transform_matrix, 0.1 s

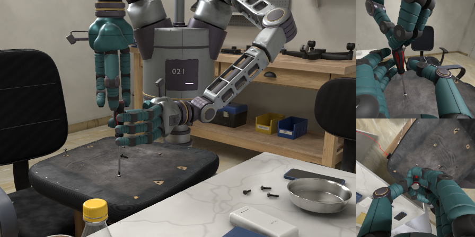R 839 -261 207, 1 1 -100, -100 -4 -1, 17, tips 0 -23 231, 37 -1 229, 0 22 234, -37 16 233. L 794 -271 123, 49 -87 0, -87 -49 0, 43, tips 0 -6 219, 37 -89 235, 0 -77 235, -37 -78 234. Camera 2074 -178 461, -97 8 -25, 8 100 1
right matrix: 0.042 -0.999 0.011 0.839 -0.999 -0.042 0.014 -0.261 -0.014 -0.012 -1.000 0.207; gripper: 0.017; thumb: 0.000 -0.023 0.231; index: 0.037 -0.001 0.229; middle: 0.000 0.022 0.234; ring: -0.037 0.016 0.233
left matrix: 0.000 -0.873 0.488 0.794 -0.004 -0.488 -0.873 -0.271 1.000 -0.002 -0.003 0.123; gripper: 0.043; thumb: 0.000 -0.006 0.219; index: 0.037 -0.089 0.235; middle: 0.000 -0.077 0.235; ring: -0.037 -0.078 0.234

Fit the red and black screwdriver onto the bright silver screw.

right matrix: 0.034 -0.999 0.007 0.838 -0.999 -0.034 0.005 -0.262 -0.005 -0.007 -1.000 0.202; gripper: 0.002; thumb: 0.000 -0.002 0.223; index: 0.037 -0.002 0.229; middle: 0.000 0.004 0.226; ring: -0.037 0.000 0.227
left matrix: 0.000 -0.919 0.394 0.793 -0.005 -0.394 -0.919 -0.265 1.000 -0.002 -0.005 0.120; thumb: 0.000 -0.005 0.219; middle: 0.000 -0.078 0.235; ring: -0.037 -0.077 0.234
